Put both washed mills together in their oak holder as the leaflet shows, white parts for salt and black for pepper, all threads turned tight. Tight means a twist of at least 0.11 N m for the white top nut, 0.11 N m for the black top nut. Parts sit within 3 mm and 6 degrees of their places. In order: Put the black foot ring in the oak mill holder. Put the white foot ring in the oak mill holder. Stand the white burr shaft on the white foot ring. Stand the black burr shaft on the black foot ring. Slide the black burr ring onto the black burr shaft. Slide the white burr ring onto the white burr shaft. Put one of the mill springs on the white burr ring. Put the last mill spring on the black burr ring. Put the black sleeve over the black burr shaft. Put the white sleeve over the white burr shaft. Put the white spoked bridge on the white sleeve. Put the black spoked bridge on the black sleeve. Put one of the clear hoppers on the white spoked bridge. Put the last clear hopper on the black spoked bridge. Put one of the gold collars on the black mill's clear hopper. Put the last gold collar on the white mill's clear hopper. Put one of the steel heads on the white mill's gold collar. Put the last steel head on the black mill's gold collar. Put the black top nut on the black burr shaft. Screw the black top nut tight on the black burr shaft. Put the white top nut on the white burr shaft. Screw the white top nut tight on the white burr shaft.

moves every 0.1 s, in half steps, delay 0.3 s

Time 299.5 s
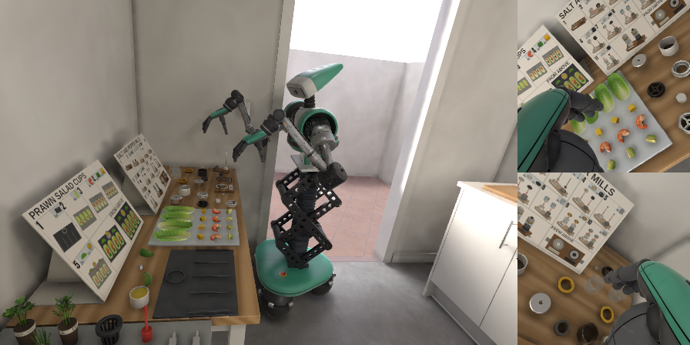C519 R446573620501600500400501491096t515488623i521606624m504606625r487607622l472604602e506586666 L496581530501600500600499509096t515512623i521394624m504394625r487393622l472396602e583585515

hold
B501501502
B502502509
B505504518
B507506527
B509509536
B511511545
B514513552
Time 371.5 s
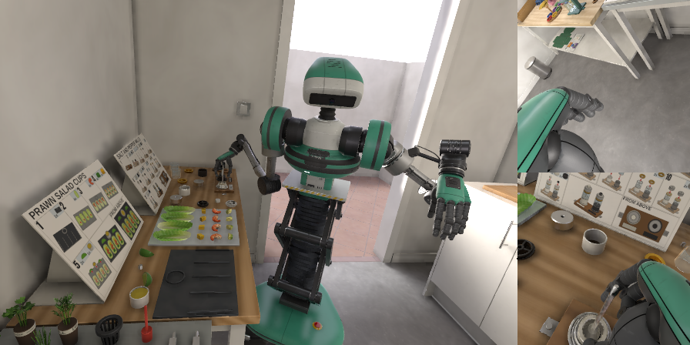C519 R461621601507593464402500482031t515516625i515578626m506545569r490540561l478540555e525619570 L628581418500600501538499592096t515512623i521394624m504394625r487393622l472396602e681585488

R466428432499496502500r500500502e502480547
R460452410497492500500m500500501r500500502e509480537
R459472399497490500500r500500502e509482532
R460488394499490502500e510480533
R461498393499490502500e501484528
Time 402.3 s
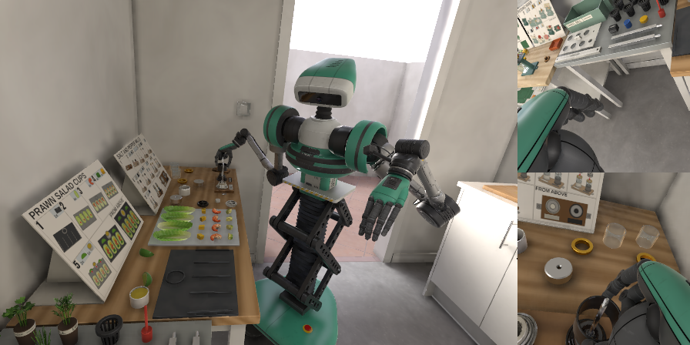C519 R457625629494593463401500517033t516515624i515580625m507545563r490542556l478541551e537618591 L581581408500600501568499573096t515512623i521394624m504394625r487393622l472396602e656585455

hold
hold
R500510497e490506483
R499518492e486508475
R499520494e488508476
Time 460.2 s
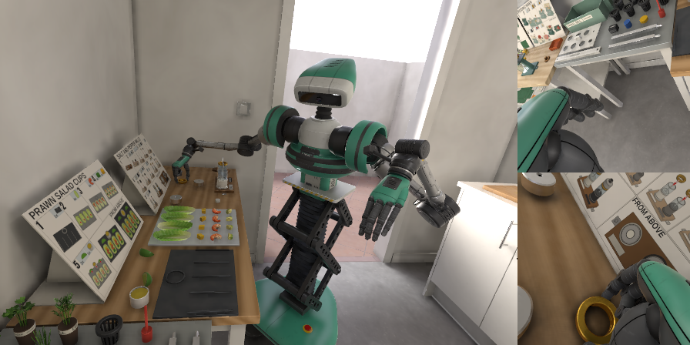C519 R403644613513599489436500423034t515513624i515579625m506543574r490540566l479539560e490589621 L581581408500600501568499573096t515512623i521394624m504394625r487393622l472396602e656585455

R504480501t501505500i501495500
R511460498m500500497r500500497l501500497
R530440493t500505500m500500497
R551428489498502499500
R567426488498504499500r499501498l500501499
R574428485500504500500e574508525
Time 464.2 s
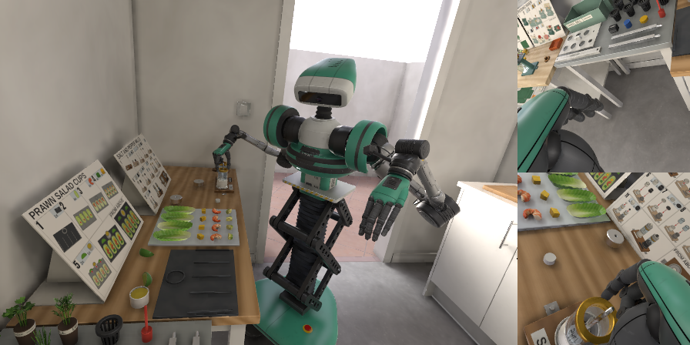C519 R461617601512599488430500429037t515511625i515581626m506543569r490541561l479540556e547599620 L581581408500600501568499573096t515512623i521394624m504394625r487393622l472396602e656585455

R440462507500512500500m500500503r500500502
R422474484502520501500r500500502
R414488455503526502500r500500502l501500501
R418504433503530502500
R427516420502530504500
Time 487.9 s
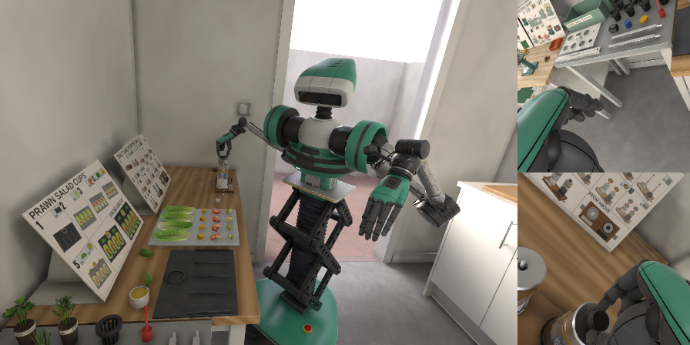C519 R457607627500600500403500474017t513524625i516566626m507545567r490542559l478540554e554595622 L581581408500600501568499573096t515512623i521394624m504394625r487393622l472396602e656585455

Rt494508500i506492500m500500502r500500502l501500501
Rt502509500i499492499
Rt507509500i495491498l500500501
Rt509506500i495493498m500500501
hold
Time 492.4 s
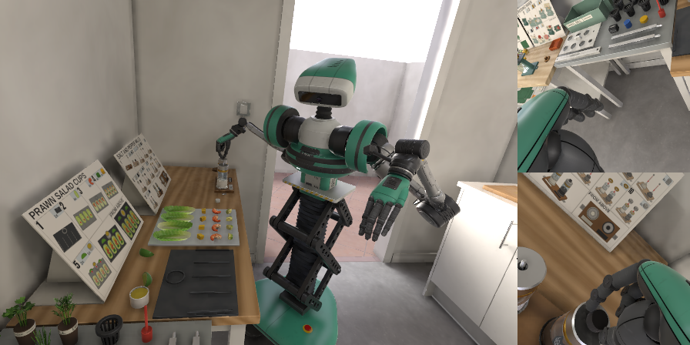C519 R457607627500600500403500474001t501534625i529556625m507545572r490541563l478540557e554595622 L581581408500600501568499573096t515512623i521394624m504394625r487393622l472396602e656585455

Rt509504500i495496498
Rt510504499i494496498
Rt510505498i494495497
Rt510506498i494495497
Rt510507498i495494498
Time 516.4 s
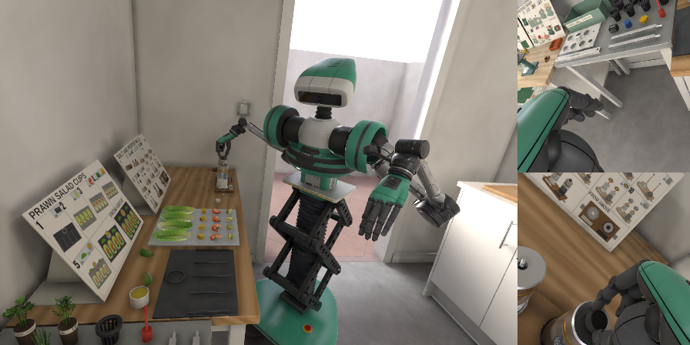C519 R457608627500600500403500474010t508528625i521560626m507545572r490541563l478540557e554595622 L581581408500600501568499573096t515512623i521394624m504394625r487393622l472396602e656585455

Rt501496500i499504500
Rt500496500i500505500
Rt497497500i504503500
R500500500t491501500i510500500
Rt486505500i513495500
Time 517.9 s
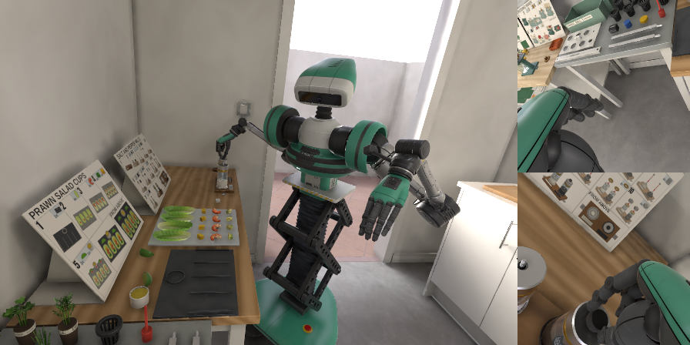C519 R457608627500600500403500474004t502533625i527557626m507545572r490541563l478540557e554595622 L581581408500600501568499573096t515512623i521394624m504394625r487393622l472396602e656585455

Rt510506499i494495498
Rt510507498i495494498
Rt509508498i496493498
Rt504500500i496501500
Rt502498500i498503500
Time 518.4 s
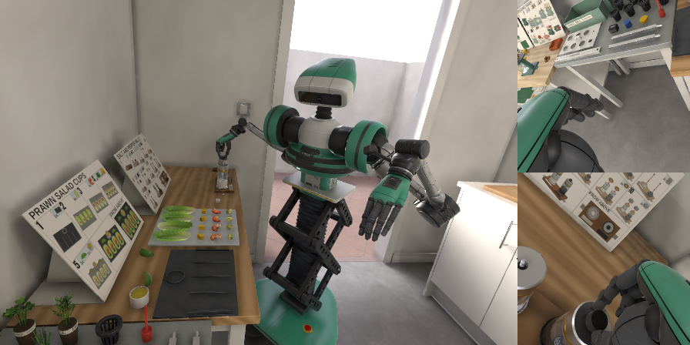C519 R457608627500600500403500474011t510528625i519561626m507545572r490541563l478540557e554595622 L581581408500600501568499573096t515512623i521394624m504394625r487393622l472396602e656585455

Rt501496500i500505500
Rt499497500i502504500
Rt493499500i507501500
Rt487503500i512497500
Rt485507500i513493500
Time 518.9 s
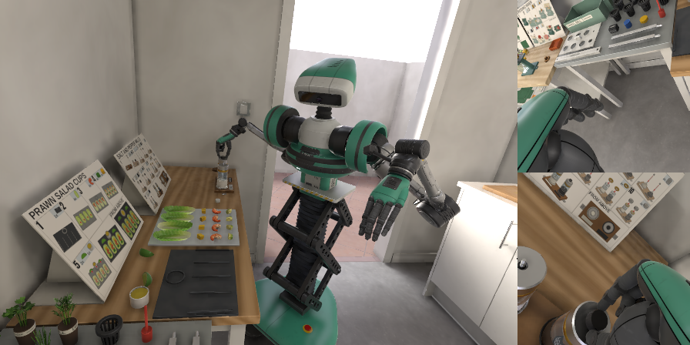C519 R457608627500600500403500474016t514524625i516565626m507545572r490541563l478540557e554595622 L581581408500600501568499573096t515512623i521394624m504394625r487393622l472396602e656585455

Rt491508499i509492499
Rt499509499i502492499
Rt506509499i496491498
Rt508509500i494491498
Rt508505500i495494498
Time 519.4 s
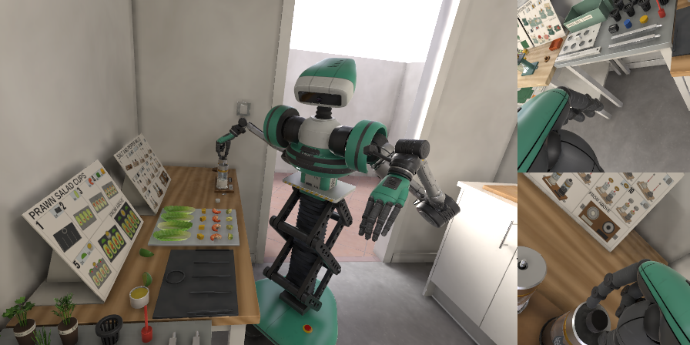C519 R457608627500600500403500474007t498530625i531559626m507545572r490541563l478540557e554595622 L581581408500600501568499573096t515512623i521394624m504394625r487393622l472396602e656585455

Rt508504500
Rt509504500i495495498
Rt509504499i494496498
Rt510505499i494496498
Rt510505498i494495497
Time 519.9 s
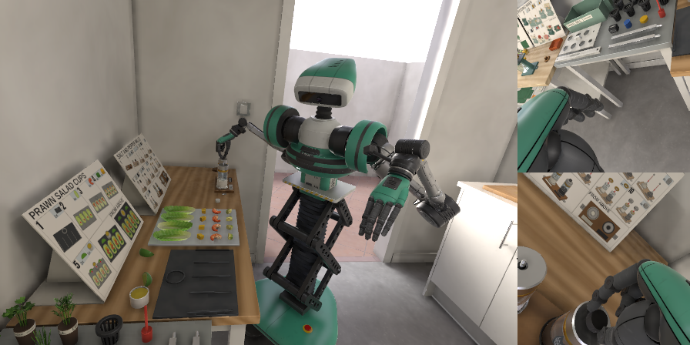C519 R457608627500600500403500474004t502532625i528557626m507545572r490541563l478540557e554595622 L581581408500600501568499573096t515512623i521394624m504394625r487393622l472396602e656585455

Rt510507498i494494497
Rt509507498i495493498
hold
Rt503499500i498502500
Rt501496500i499504500
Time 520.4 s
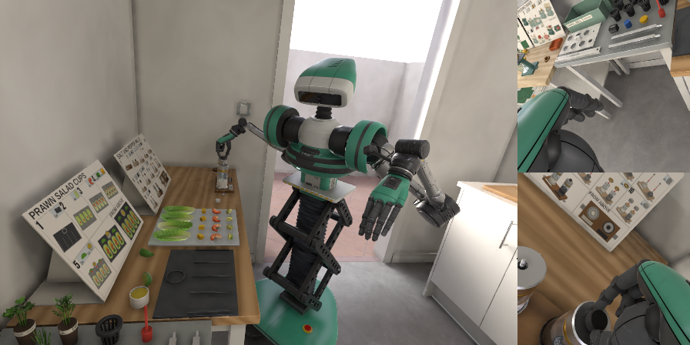C519 R457608627500600500403500474011t512527625i517562626m507545572r490541563l478540557e554595622 L581581408500600501568499573096t515512623i521394624m504394625r487393622l472396602e656585455

Rt500496500i500505500
Rt495498500i504503500
Rt489501500i510499500
Rt486506500i514494500
Rt488507500i512493500
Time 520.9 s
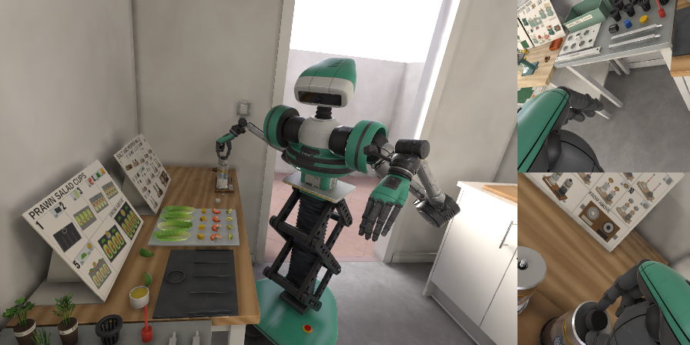C519 R457608627500600500403500474017t513523625i517566626m507545572r490541563l478540557e554595622 L581581408500600501568499573096t515512623i521394624m504394625r487393622l472396602e656585455

Rt496508499i505492499
Rt503509499i497491498
Rt508510500i494490498
Rt508505500i495493498
Ri496495498
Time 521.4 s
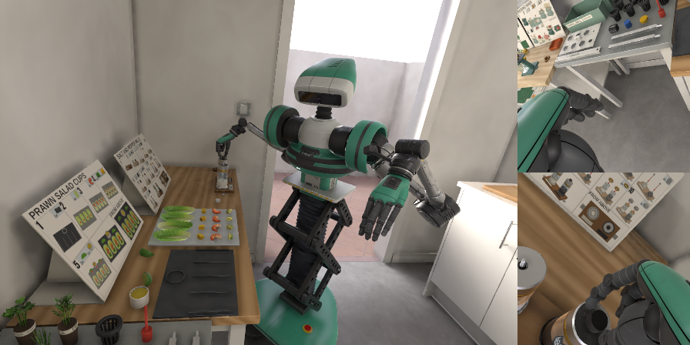C519 R457608627500600500403500474003t500533625i530557625m507545572r490541563l478540557e554595622 L581581408500600501568499573096t515512623i521394624m504394625r487393622l472396602e656585455

Rt508504500i495495498
Rt509504499i495496498
Rt510505499i494496498
Rt510505498i494495497
Rt510506498i494494497
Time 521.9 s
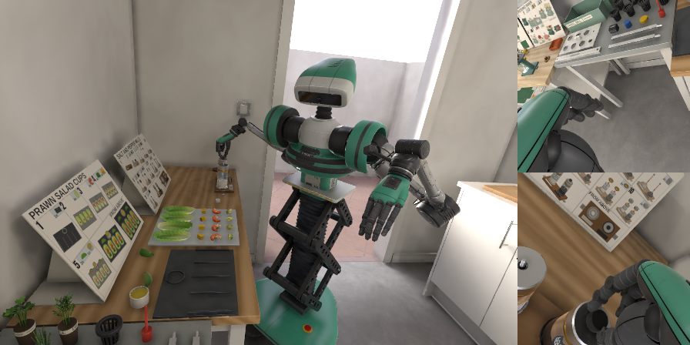C519 R457608627500600500403500474006t503531625i526558626m507545572r490541563l478540557e554595622 L581581408500600501568499573096t515512623i521394624m504394625r487393622l472396602e656585455

Rt509507498i495494498
Rt508508498i496493498
Rt504500500i497501500
Rt502497500i499503500
Rt500496500i500505500
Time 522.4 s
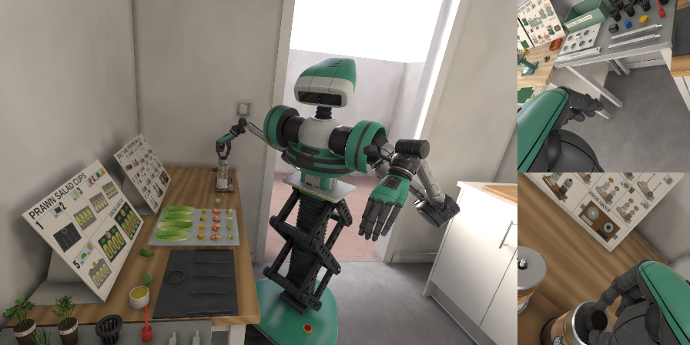C519 R457608627500600500403500474011t513527625i517562626m507545572r490541563l478540557e554595622 L581581408500600501568499573096t515512623i521394624m504394625r487393622l472396602e656585455

Rt497497500i503504500
Rt491500500i508501500
Rt487504500i513496500
Rt487507500i513493500
Rt492508500i507492500
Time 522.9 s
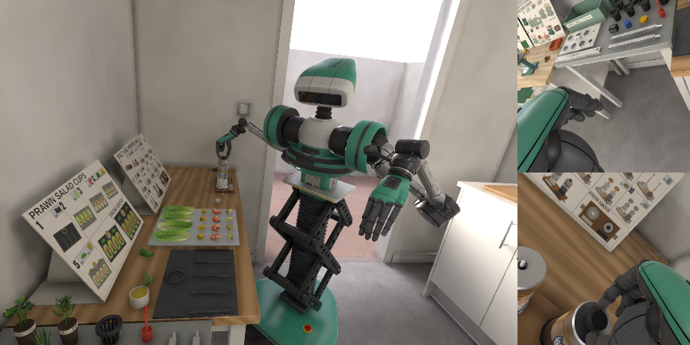C519 R457608627500600500403500474018t511523625i519566626m507545572r490541563l478540557e554595622 L581581408500600501568499573096t515512623i521394624m504394625r487393622l472396602e656585455

Rt500509500i500492499
Rt506510499i495491498
Rt508509499i494491497
Rt508504499i496494498
Ri496495498
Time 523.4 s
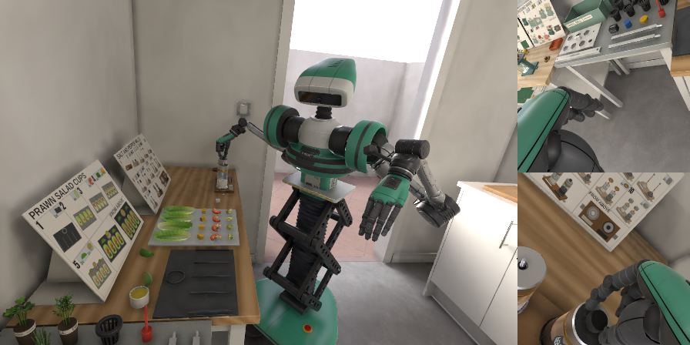C519 R457608627500600500403500474002t500534625i529556626m507545572r490541563l478540557e554595622 L581581408500600501568499573096t515512623i521394624m504394625r487393622l472396602e656585455

Rt509503500i495495498
Rt509504499i494496497
Rt510505499i494495498
Rt510506498i494495497
Rt509507498i494494498
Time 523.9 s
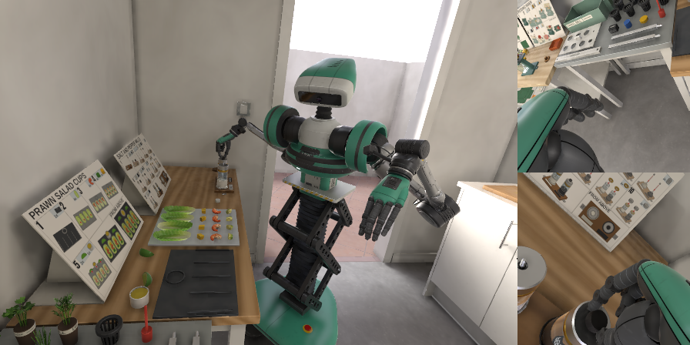C519 R457608627500600500403500474007t505530625i525558626m507545572r490541563l478540557e554595622 L581581408500600501568499573096t515512623i521394624m504394625r487393622l472396602e656585455

Rt509508498i495493498
hold
Rt502498500i498502500
Rt501495500i500505500
Rt499496500i501505500
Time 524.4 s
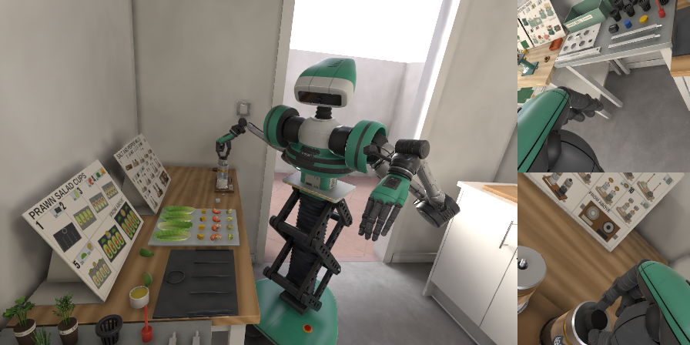C519 R457608627500600500403500474011t514527625i516562626m507545572r490541563l478540557e554595622 L581581408500600501568499573096t515512623i521394624m504394625r487393622l472396602e656585455

R500500500t494498500i506502500
Rt488503500i511498500
Rt486507500i514494500
Rt490508499i510492499
Rt497508499i503492499
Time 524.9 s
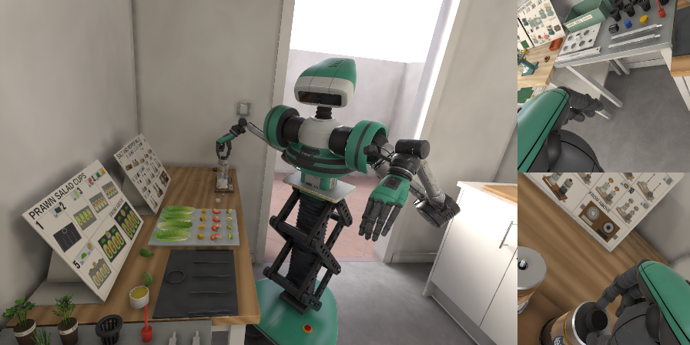C519 R457608627500600500403500474018t511523625i519566626m507545572r490541563l478540557e554595622 L581581408500600501568499573096t515512623i521394624m504394625r487393622l472396602e656585455

Rt504509499i497491498
Rt507509500i494491498
Rt508505501i495494499
Rt508504500
Ri495495498
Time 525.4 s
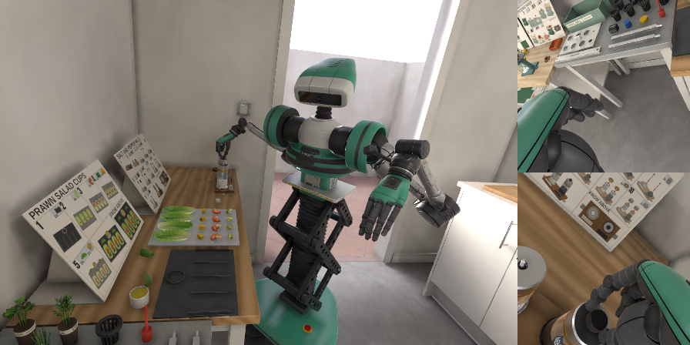C519 R457608627500600500403500474002t501534625i529556625m507545572r490541563l478540557e554595622 L581581408500600501568499573096t515512623i521394624m504394625r487393622l472396602e656585455

Rt509504499i495495497
Rt509505499i494495497
Rt510505498i494495497
Rt510506498i494495498
Rt510508498i495494498
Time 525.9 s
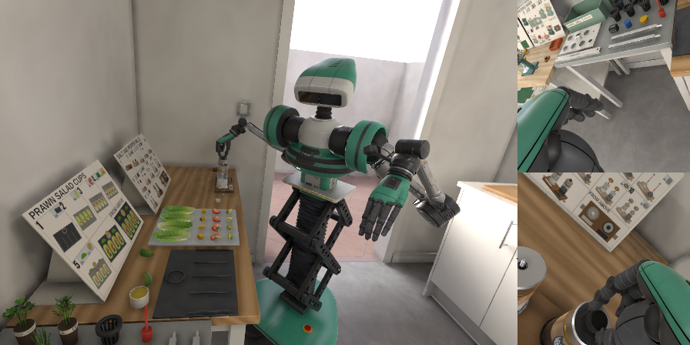C519 R457608627500600500403500474007t505530625i524559626m507545572r490541563l478540557e554595622 L581581408500600501568499573096t515512623i521394624m504394625r487393622l472396602e656585455

hold
Rt503499500i497501500
Rt501496500i499504500
Rt500496500i499505500
Rt497497500i504503500
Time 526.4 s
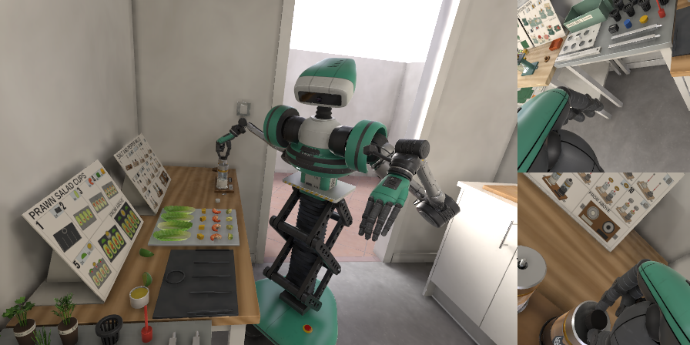C519 R457608627500600500403500474012t514527625i516562626m507545572r490541563l478540557e554595622 L581581408500600501568499573096t515512623i521394624m504394625r487393622l472396602e656585455

Rt490501500i509500500
Rt486505500i513495500
Rt487508500i512493500
Rt494508499i506492499
Rt502509499i499492498
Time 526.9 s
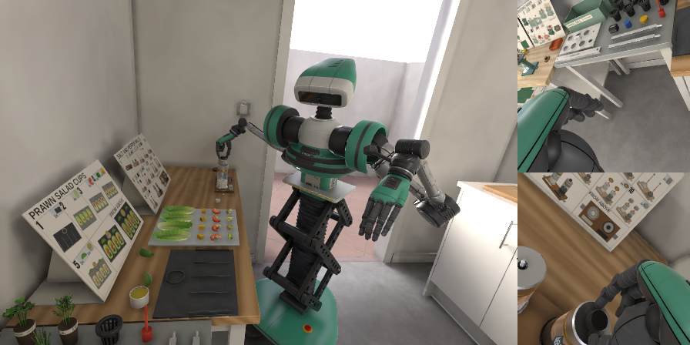C519 R457608627500600500403500474016t505525625i524565626m507545572r490541563l478540557e554595622 L581581408500600501568499573096t515512623i521394624m504394625r487393622l472396602e656585455

Rt507510499i495491498
Rt509506500i495493499
Rt508504500
Ri495495498
Rt508504499i495495497
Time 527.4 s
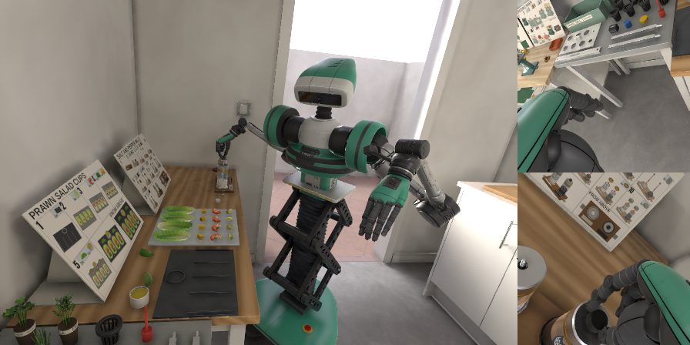C519 R457608627500600500403500474001t501534625i529556625m507545572r490541563l478540557e554595622 L581581408500600501568499573096t515512623i521394624m504394625r487393622l472396602e656585455

Rt509504499i494495497
Rt510505498i494495497
Rt510506499i494495498
Rt510507498i495494498
Rt509508498i496493498
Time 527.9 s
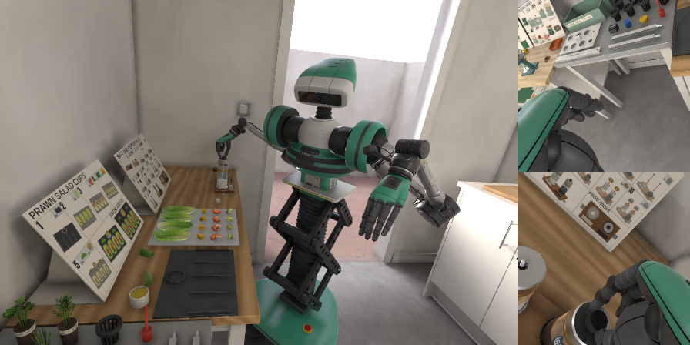C519 R457608627500600500403500474008t506529625i523560626m507545572r490541563l478540557e554595622 L581581408500600501568499573096t515512623i521394624m504394625r487393622l472396602e656585455

Rt504500500i496501500
Rt502498500i498503500
Rt501496500i500505500
Rt499497500i502504500
Rt493499500i507501500
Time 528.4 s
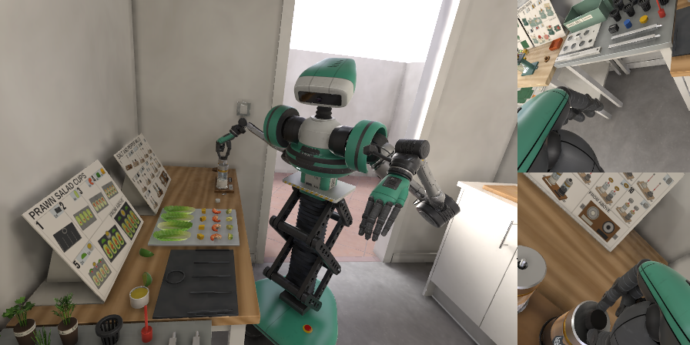C519 R457608627500600500403500474013t514526625i515563626m507545572r490541563l478540557e554595622 L581581408500600501568499573096t515512623i521394624m504394625r487393622l472396602e656585455

Rt487503500i512497500
Rt486507500i513493500
Rt491508499i509492499
Rt499509499i502492499
Rt505509499i496491498
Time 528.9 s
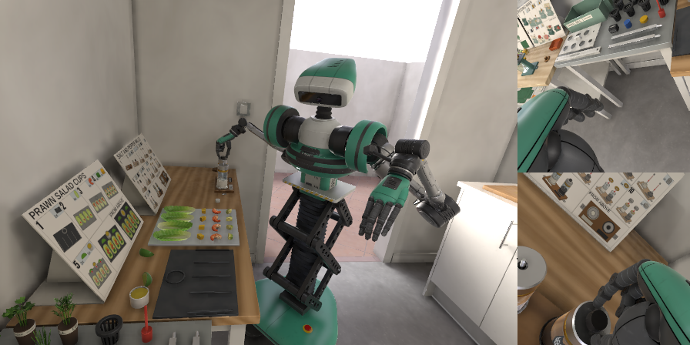C519 R457608627500600500403500474015t505525625i525565626m507545572r490541563l478540557e554595622 L581581408500600501568499573096t515512623i521394624m504394625r487393622l472396602e656585455

Rt508509500i494491498
Rt508504500i495494498
Ri495495498
Rt508503500i495495498
Rt509504499i495496498
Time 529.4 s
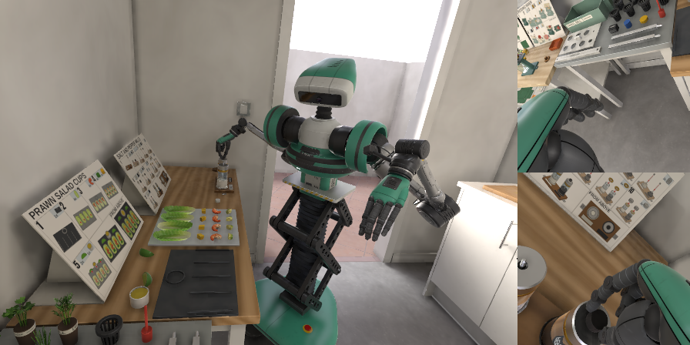C519 R457608627500600500403500474002t501534625i528556626m507545572r490541563l478540557e554595622 L581581408500600501568499573096t515512623i521394624m504394625r487393622l472396602e656585455

Rt510505499i494496498
Rt511506498i494495497
Rt510507498i494494497
Rt509508498i495493498
hold
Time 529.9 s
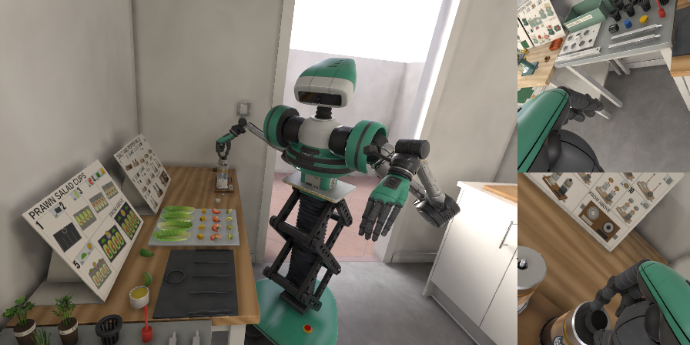C519 R457608627500600500403500474009t508529625i521560626m507545572r490541563l478540557e554595622 L581581408500600501568499573096t515512623i521394624m504394625r487393622l472396602e656585455

Rt503499500i498502500
Rt501496500i500504500
Rt500496500i501505500
Rt495497500i505503500
Rt489501500i510499500
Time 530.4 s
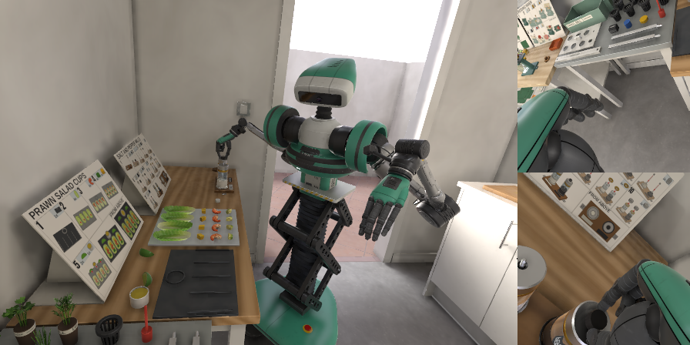C519 R457608627500600500403500474014t514526625i515564626m507545572r490541563l478540557e554595622 L581581408500600501568499573096t515512623i521394624m504394625r487393622l472396602e656585455

Rt485506500i513494500
Rt488508500i511493500
Rt495509499i504492499
Rt504509499i498491498
Rt508510499i494490497
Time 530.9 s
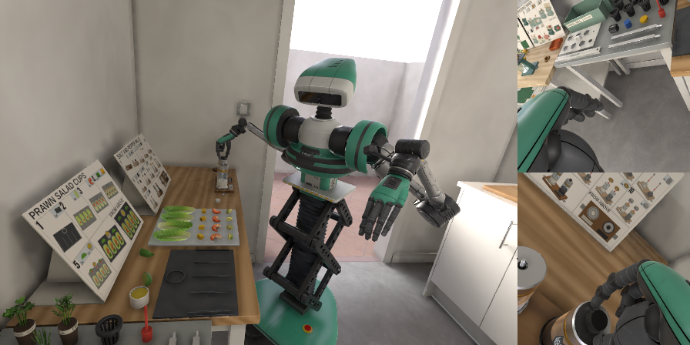C519 R457608627500600500403500474013t501526626i528563626m507545572r490541563l478540557e554595622 L581581408500600501568499573096t515512623i521394624m504394625r487393622l472396602e656585455

Rt508505500i495493498
Rt508504500i496495498
Rt508504500i496495498
Rt509504499i495495498
Rt510504499i494496498
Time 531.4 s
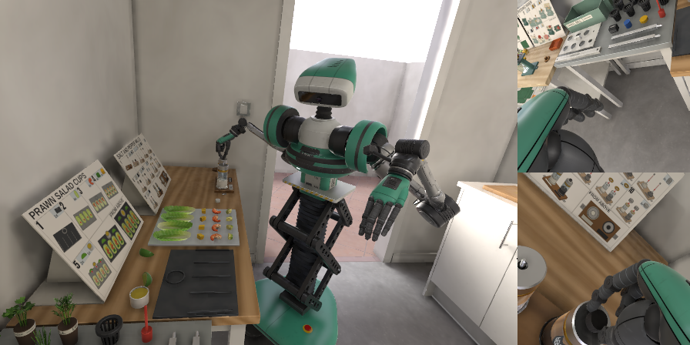C519 R457608627500600500403500474003t501533625i528556625m507545572r490541563l478540557e554595622 L581581408500600501568499573096t515512623i521394624m504394625r487393622l472396602e656585455

Rt510505499i493495498
Rt510506498i494495497
Rt510507498i495494498
Ri496493498
Rt504500500i497501500
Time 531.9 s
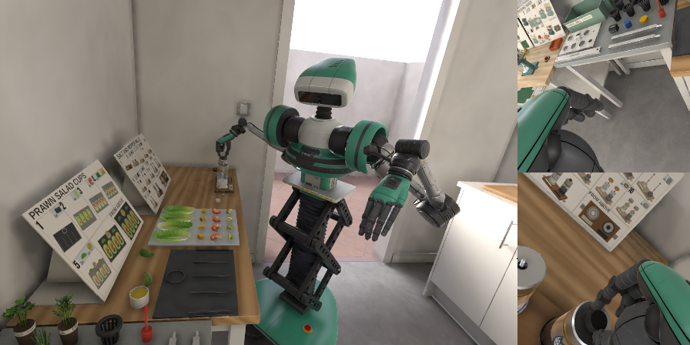C519 R457608627500600500403500474010t508528625i520561626m507545572r490541563l478540557e554595622 L581581408500600501568499573096t515512623i521394624m504394625r487393622l472396602e656585455

Rt502497500i499504500
Rt501496500i500505500
Rt498497500i503504500
R500500500t492500500i508500500
Rt487504500i513496500
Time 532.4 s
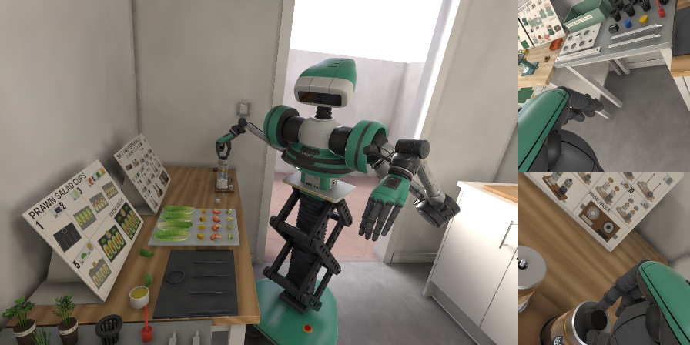C519 R457608627500600500403500474016t514525625i516565626m507545572r490541563l478540557e554595622 L581581408500600501568499573096t515512623i521394624m504394625r487393622l472396602e656585455

Rt486508500i512493500
Rt492508500i507492500
Rt500509500i500492499
Rt506510499i495491498
Rt508509499i494491497
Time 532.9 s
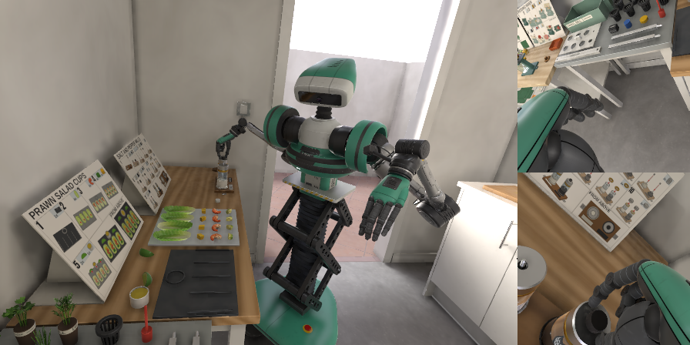C519 R457608627500600500403500474009t498529625i531560626m507545572r490541563l478540557e554595622 L581581408500600501568499573096t515512623i521394624m504394625r487393622l472396602e656585455

Rt508505499i496494498
Rt508503500i496495498
Rt509503500i495495498
Rt509504499i494496497
Rt510505499i494495498
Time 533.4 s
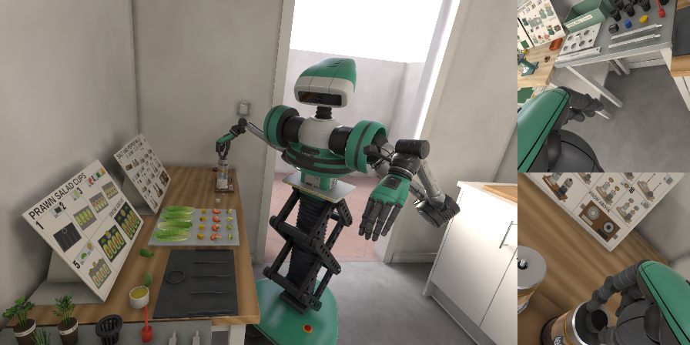C519 R457608627500600500403500474003t502533625i528557626m507545572r490541563l478540557e554595622 L581581408500600501568499573096t515512623i521394624m504394625r487393622l472396602e656585455

Rt510506498i494495497
Rt510507498i494494498
Rt510508498
hold
Rt503498500i498502500
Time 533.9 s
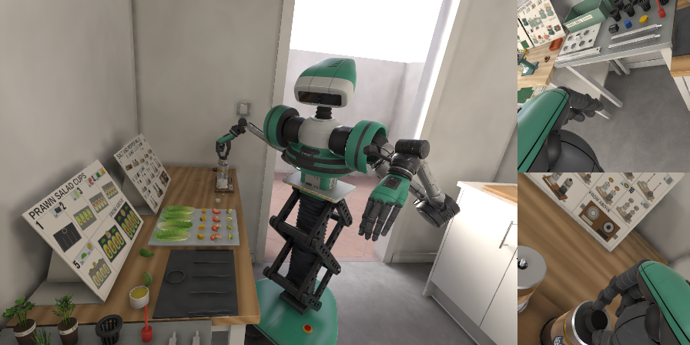C519 R457608627500600500403500474010t509528625i519561626m507545572r490541563l478540557e554595622 L581581408500600501568499573096t515512623i521394624m504394625r487393622l472396602e656585455

Rt501495500i499505500
Rt500496500i501505500
Rt495498500i506502500
Rt488503500i511498500
Rt485507500i513494500
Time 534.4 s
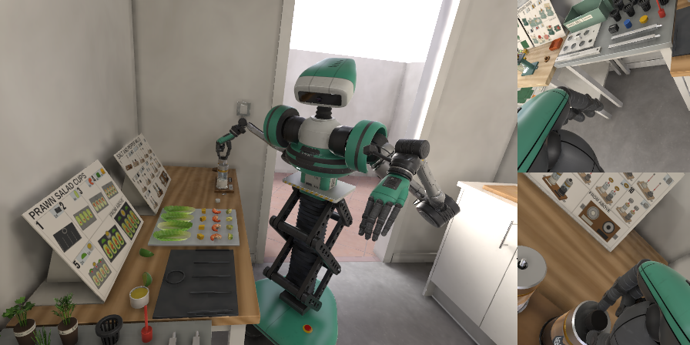C519 R457608627500600500403500474016t514524625i515565626m507545572r490541563l478540557e554595622 L581581408500600501568499573096t515512623i521394624m504394625r487393622l472396602e656585455

Rt490508500i510492500
Rt497509499i503492499
Rt505509499i497491498
Rt508509499i494491497
Rt508505500i495494499
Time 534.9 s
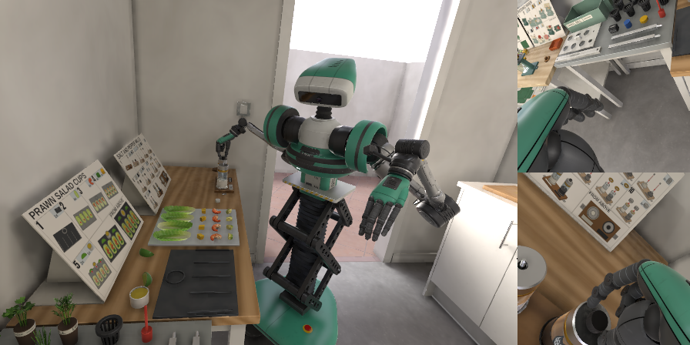C519 R457608627500600500403500474006t499531625i531558626m507545572r490541563l478540557e554595622 L581581408500600501568499573096t515512623i521394624m504394625r487393622l472396602e656585455

Rt508504500
Rt508504500i495495498
Rt509504499i495496497
Rt510505499i494496497
Rt511505499i494496498
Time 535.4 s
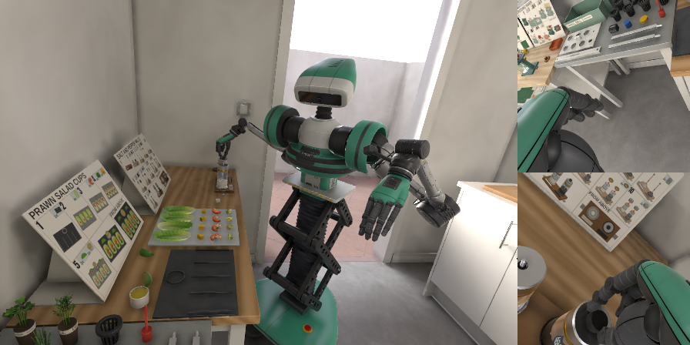C519 R457608627500600500403500474004t502532625i527557626m507545572r490541563l478540557e554595622 L581581408500600501568499573096t515512623i521394624m504394625r487393622l472396602e656585455

Rt511506499i494495498
Rt510507498i495494498
Rt509508498
Rt505500500i498501500
Rt503497500i499504500
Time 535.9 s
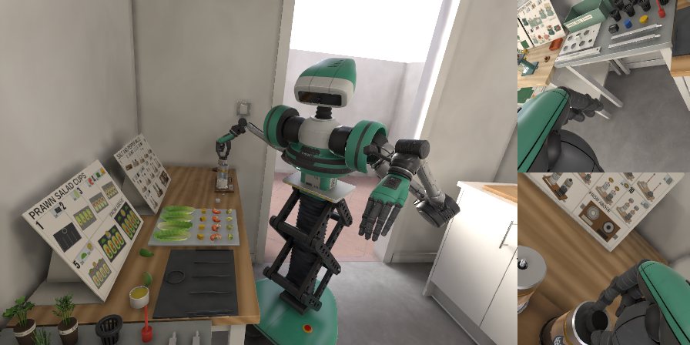C519 R457608627500600500403500474011t510527625i518561626m507545572r490541563l478540557e554595622 L581581408500600501568499573096t515512623i521394624m504394625r487393622l472396602e656585455

Rt502496500i500505500
Rt497497500i503503500
Rt490501500i509500500
Rt486505500i513495500
Rt487508500i512493500
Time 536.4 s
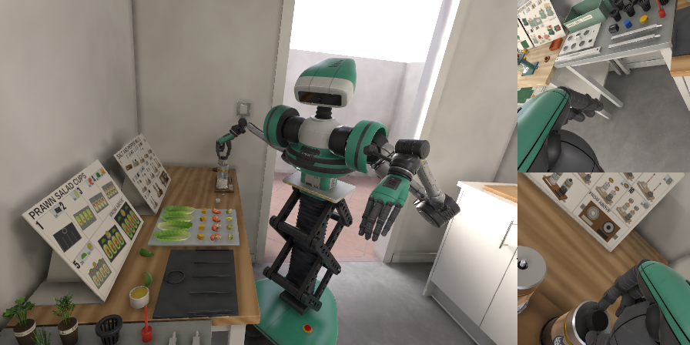C519 R457608627500600500403500474017t514523625i516566626m507545572r490541563l478540557e554595622 L581581408500600501568499573096t515512623i521394624m504394625r487393622l472396602e656585455

Rt494508499i506492499
Rt502509500i499492499
Rt507509500i495491498
Rt509506500i495493498
hold
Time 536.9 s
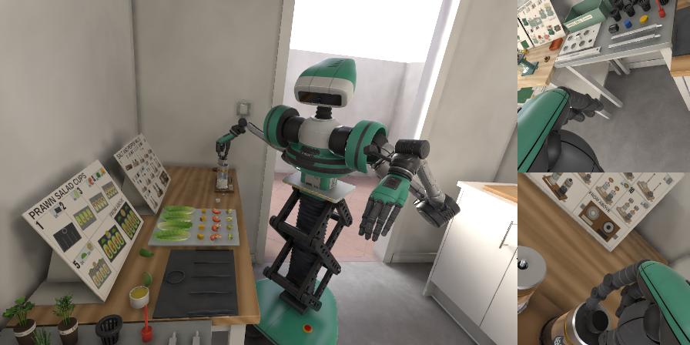C519 R457608627500600500403500474004t499532625i530557625m507545572r490541563l478540557e554595622 L581581408500600501568499573096t515512623i521394624m504394625r487393622l472396602e656585455

Rt508504499i496495498
Rt508504499i495496498
Rt510504499i494496498
Rt511505499i494496498
Rt512506499i494496498
